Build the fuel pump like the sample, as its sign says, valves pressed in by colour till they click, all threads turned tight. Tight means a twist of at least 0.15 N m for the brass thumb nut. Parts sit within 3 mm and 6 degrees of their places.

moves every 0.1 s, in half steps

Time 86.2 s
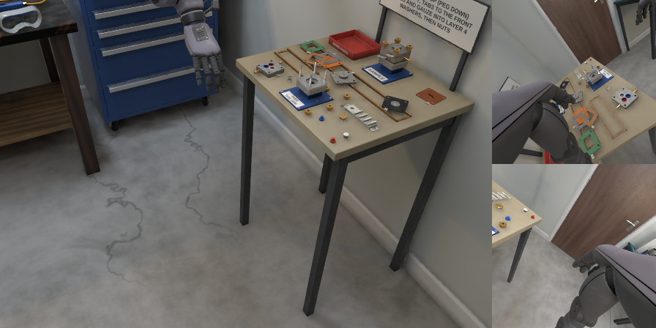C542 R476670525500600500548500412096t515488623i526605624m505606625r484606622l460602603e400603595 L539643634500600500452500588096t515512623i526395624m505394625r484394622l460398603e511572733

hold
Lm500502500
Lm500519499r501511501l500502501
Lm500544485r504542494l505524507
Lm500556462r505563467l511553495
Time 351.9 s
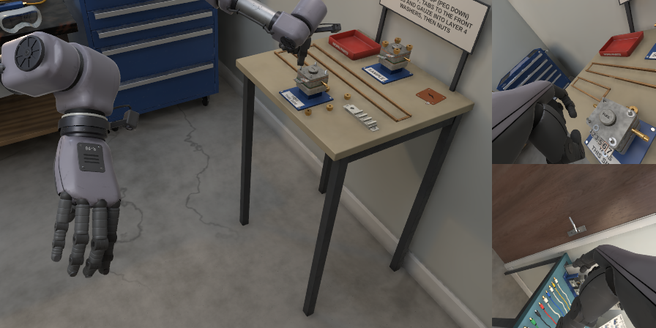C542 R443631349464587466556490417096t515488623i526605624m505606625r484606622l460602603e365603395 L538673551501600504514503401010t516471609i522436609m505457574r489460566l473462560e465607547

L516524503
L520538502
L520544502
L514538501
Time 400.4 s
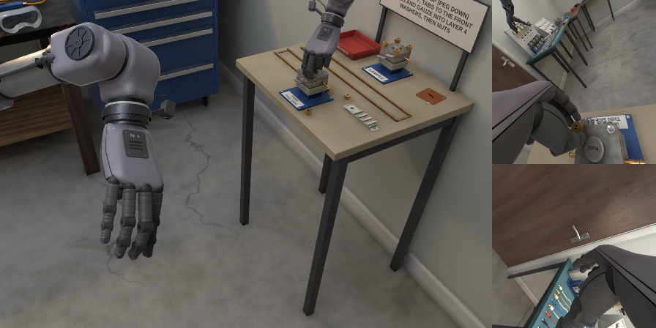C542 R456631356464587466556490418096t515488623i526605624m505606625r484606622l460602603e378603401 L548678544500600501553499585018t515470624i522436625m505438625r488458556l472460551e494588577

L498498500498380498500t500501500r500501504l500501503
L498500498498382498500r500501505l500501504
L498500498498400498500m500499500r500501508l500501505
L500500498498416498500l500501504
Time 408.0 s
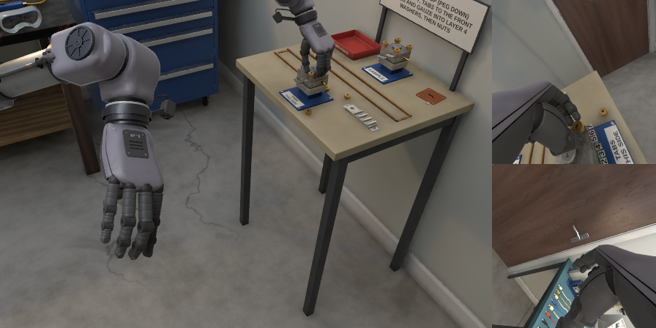C542 R456631356464587466556490418096t515488623i526605624m505606625r484606622l460602603e378603402 L548677544499600500429499571020t515471625i522436625m505436625r489460565l473462559e474581589

L500500496500428496500
L500500496500426496500
L498502498500422498500
L500502498502416498500
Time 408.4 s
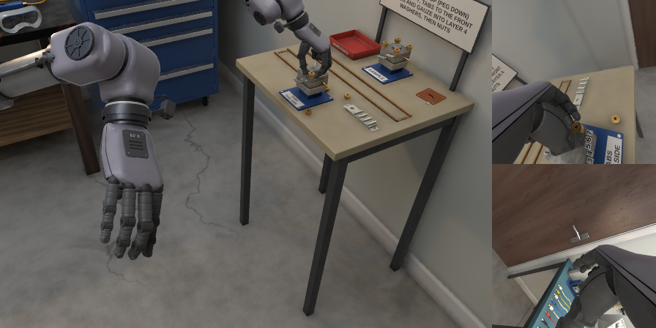C542 R456631356464587466556490418096t515488623i526605624m505606625r484606622l460602603e378603402 L548677544499600499403499524020t515471625i522436625m505436625r489460566l473462559e461589581

L502502498502406498500
L502500498502394498500
L502500500502386500500
L502500500502380500500
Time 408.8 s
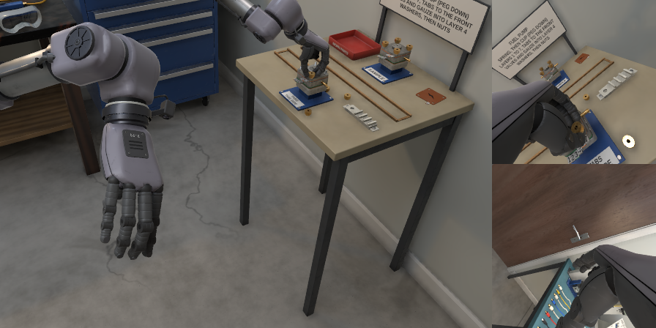C542 R456631356464587465556490418096t515488623i526605624m505606625r484606622l460602603e378603402 L549678544500600499409499459020t515471625i522436625m505436625r489460566l473462559e456601565

L502500500502382500500
L502500500502380500500
L500502500502382502500
L500500500502380502500
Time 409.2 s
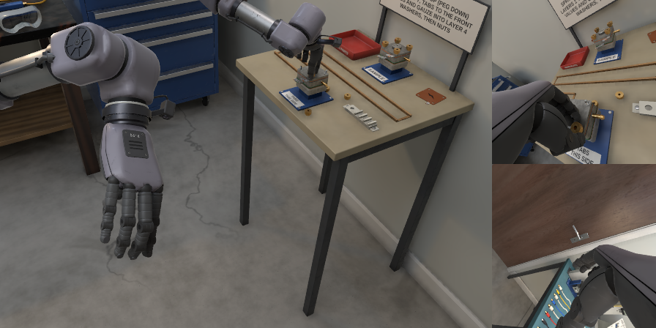C542 R456631356464587465556490418096t515488623i526605624m505606625r484606622l460602603e378603402 L549678544501600499482499402020t515471625i522436625m505436625r489460566l473462559e466610547

L502500500502380502500
L500500502502382502500
L500500502502402504500
L500498502500448504500i500499501
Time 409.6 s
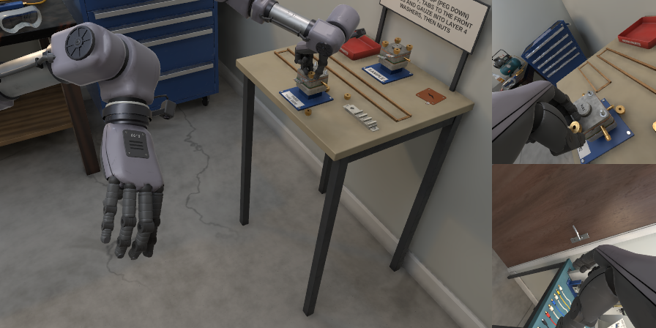C542 R456631356464587465556490418096t515488623i526605624m505606625r484606622l460602603e378603402 L549678544501600500553500415020t515471625i522436625m505436625r489460566l473462559e484610540

hold
L496500498500498502500
hold
hold
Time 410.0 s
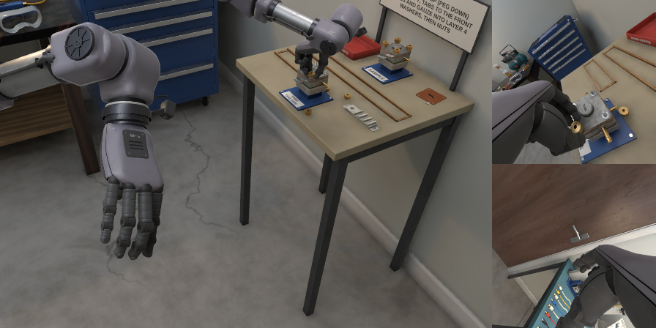C542 R456631356464587466556490418096t515488623i526605624m505606625r484606622l460602603e378603402 L549678544500600500556500417020t515471625i522435626m505436625r489460566l473462559e486610540

L500500500500508500500t500496500i500504500m500502501
L498500498500522500500t500494500i499506500m500504501
L498502498500560500500t500494500m500505500
L498502498500596500500t500499500i500502500m500506500
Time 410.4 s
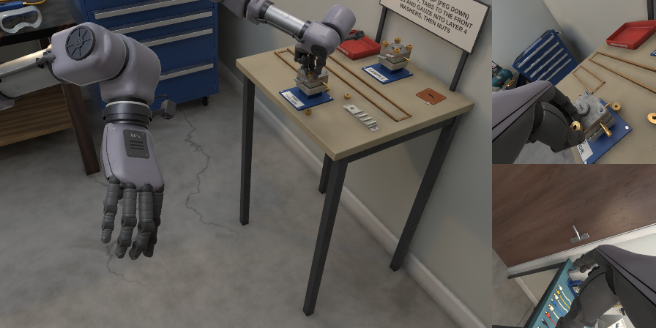C542 R456631356464587466556490418096t515488623i526605624m505606625r484606622l460602603e378603402 L549678544500600500529500404014t515468625i522439626m505439626r489460566l473462559e482611540

L496502498500614500500t501493498i500505498m500504498
L498502498500620500500t502480493i499511496m500508496r500499498l500500498
L500502498500620498500t503470487i499516494m500511493r500500497
L500500498500620498500t503468485i499517493m500513493l500500497
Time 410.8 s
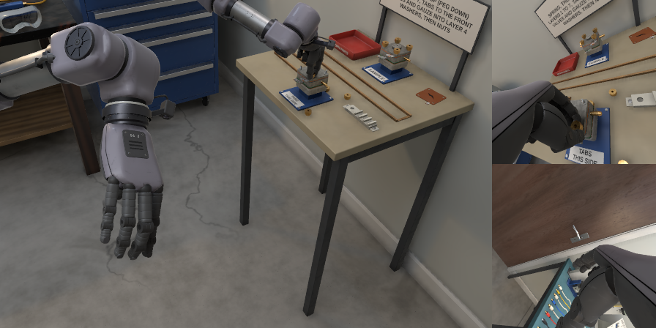C542 R456631356464587466556490418096t515488623i526605624m505606625r484606622l460602603e378603402 L549678544499600500456500410010t515466624i522440625m505441625r489459564l473462558e463609549

L500498500498620498500t503469486m500513494r500500497
L500498500498620498500i499517493r500500497l500500498
L500500500498620498500l500500498
L500500498498616500500r500500497l500500498
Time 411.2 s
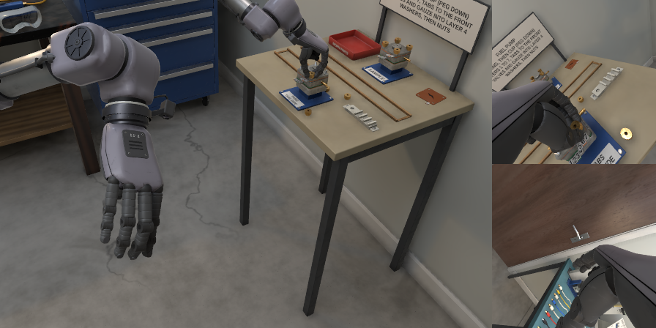C542 R456631356464587466556490418096t515488623i526605624m505606625r484606622l460602603e378603401 L548678544500600500403500475010t515465624i522440625m505441625r489460560l473462555e455599568

L500498498498604500500
L500498500498588498500r500499497l500499498
L500498500498578498500
L502500498498574500500
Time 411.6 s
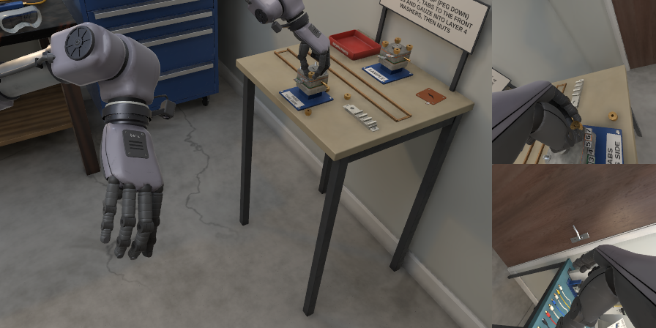C542 R456631356464587466556490418096t515488623i526605624m505606625r484606622l460602603e378603401 L548678544500600500412500548010t515465624i522440625m505441625r488459557l473462553e462589582

L502500500500574500500r500499499l500499498
L500500500500572500500
L500500500500574502500
L500500500500576502500
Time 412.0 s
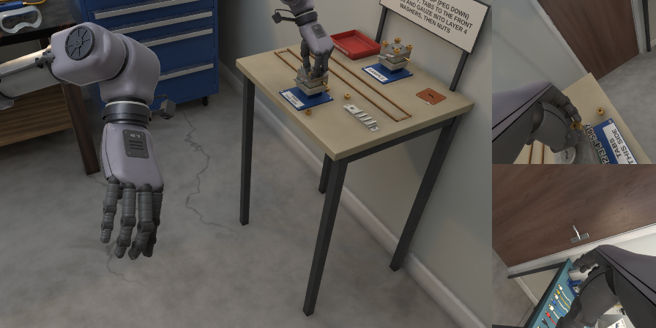C542 R456631356464587466556490418096t515488623i526605624m505606625r484606622l460602603e378603402 L548678544500600500448500585010t515465624i522440625m505441625r488458556l472461551e476580589

L500500498500576502500
L500500498500588502500
L502500498500604502500
L502498498498618502500
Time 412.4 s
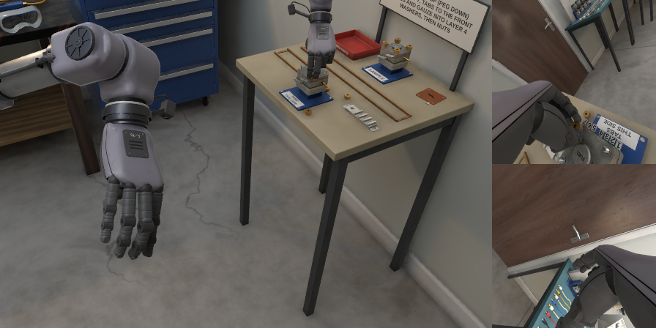C542 R456631356464587465556490418096t515488623i526605624m505606625r484606622l460602603e378603402 L548678544501600500513500599010t515465624i522440625m505441625r488458556l472461551e489582585

L500500498500620502500
L500500498502618502500
L500500498502618504500
L500500498502618504500
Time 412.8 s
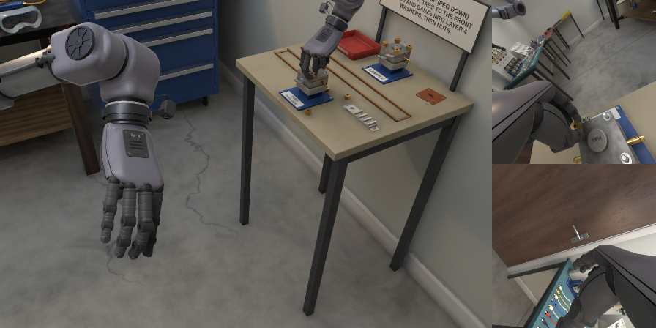C542 R456631356464587465556490418096t515488623i526605624m505606625r484606622l460602603e378604402 L549678544501600499584500554010t515465624i522440625m505441625r488458556l472461551e498594567

L500500498502620502500
L500498496504588502500
L498498496504542504500
hold
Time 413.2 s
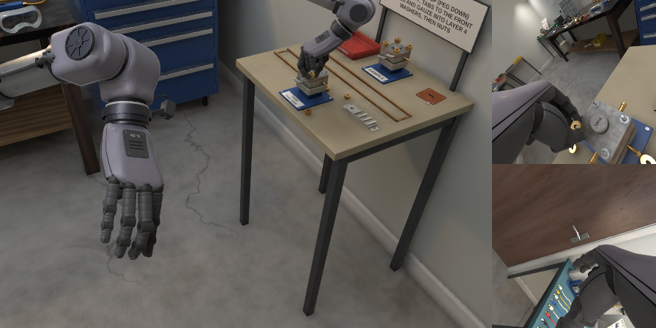C542 R456631356464587466556490418096t515488623i526605624m505606625r484606622l460602603e378604402 L549678544500600499600500507010t515465624i522440625m505442625r488458556l472461551e500601553

hold
L498498498502500500500t503471487i499516494m500511495r500499499l500499500
L498498500502498500500t501485495i499508498m500505498r500499500
L500498500502496500500t500501500i500501500m500501500r500501500l500501500
